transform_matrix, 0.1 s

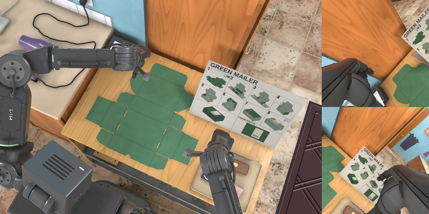R 392 -315 1222, 0 0 -100, 100 0 0, 61, tips 13 -11 103, 13 89 104, 5 36 62, -8 34 55, -18 33 50. L 555 14 1218, -5 8 -100, -99 11 6, 60, tips 13 11 103, 13 -88 104, 5 -37 62, -9 -34 55, -18 -33 50. Base. Camera 86 -252 2230, 33 13 -94, 41 -91 2
right matrix: -0.001 1.000 -0.003 0.392 1.000 0.001 0.003 -0.315 0.003 -0.003 -1.000 1.222; gripper: 0.061; thumb: 0.013 -0.011 0.103; index: 0.013 0.089 0.104; middle: 0.005 0.036 0.062; ring: -0.008 0.034 0.055; little: -0.018 0.033 0.050
left matrix: -0.111 -0.993 -0.049 0.555 -0.991 0.107 0.077 0.014 -0.072 0.057 -0.996 1.218; gripper: 0.060; thumb: 0.013 0.011 0.103; index: 0.013 -0.088 0.104; middle: 0.005 -0.037 0.062; ring: -0.009 -0.034 0.055; little: -0.018 -0.033 0.050
base: 0.000 0.000 0.000

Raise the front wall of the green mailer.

right matrix: -0.001 1.000 -0.003 0.391 1.000 0.001 0.002 -0.315 0.002 -0.003 -1.000 1.222; gripper: 0.060; thumb: 0.013 -0.010 0.103; middle: 0.005 0.037 0.062; ring: -0.009 0.034 0.055; little: -0.017 0.032 0.050
left matrix: -0.261 -0.961 -0.088 0.546 -0.959 0.248 0.136 0.002 -0.108 0.120 -0.987 1.144; thumb: 0.013 0.010 0.103; index: 0.013 -0.089 0.104; middle: 0.005 -0.036 0.063
